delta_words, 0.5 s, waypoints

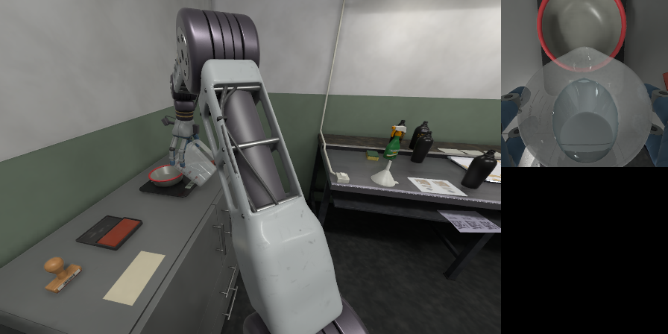R -253 315 674, -13 99 3, 22 0 98, 111, tips 18 -64 147, 18 63 146, -18 60 147, -18 -59 147. Base. Camera 466, 0 48 88, 100 0 0

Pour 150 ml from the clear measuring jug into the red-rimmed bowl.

R left 11 down 4 away 2 tipnear 2 tipright 8 close 15t500527502i500456499m500458498r500541498 B500500500
